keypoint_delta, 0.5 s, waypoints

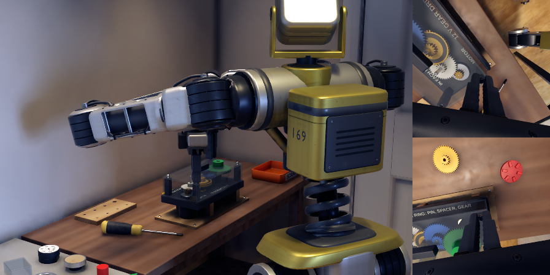R 13 472 1746, 0 100 0, 52 0 86, 7. L -25 472 1527, 0 100 0, 10 0 -99, 8. Base. Camera 600, 0 24 97, 100 0 0

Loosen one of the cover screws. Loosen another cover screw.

R499501500496500490508500510 L499501500501500489499499512 B500500500
